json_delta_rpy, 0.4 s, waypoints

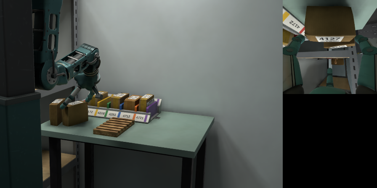R 330 188 118, -3 74 -67, -88 30 38, 147, tips 0 -82 152, 71 41 152, -71 41 153. Base. Camera -704 -906 455, 79 57 -22, 59 -81 2

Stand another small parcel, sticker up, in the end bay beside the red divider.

{"arm": {"position": {"x": 0.3, "y": 0.2, "z": -12.6}, "rotation": {"roll": -0.1, "pitch": -0.1, "yaw": -0.1}, "thumb": {"thumb_x": 0.0, "thumb_y": 0.0, "thumb_z": -0.4}, "index": {"index_x": 0.4, "index_y": 0.1, "index_z": -0.1}, "middle": {"middle_x": 0.7, "middle_y": 0.1, "middle_z": -0.2}}}
